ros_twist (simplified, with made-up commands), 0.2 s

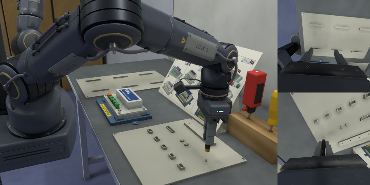R 480 -382 75, 0 0 -100, 33 94 0, 12. L 393 325 166, 0 0 -100, 100 -1 0, 72. Base. Camera 82 -869 443, 35 86 -37, 93 -37 0

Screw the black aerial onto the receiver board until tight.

right_twist: {linear: {x: 0.002, y: 0.000, z: 0.013}, angular: {x: 0.00, y: 0.00, z: 0.00}}
right_gripper: {position: 0.000}
left_twist: {linear: {x: -0.002, y: 0.003, z: 0.000}, angular: {x: 0.00, y: 0.00, z: 0.00}}
left_gripper: {position: 0.072}
cmd_vel: {linear: {x: 0.000, y: 0.000}, angular: {z: 0.00}}
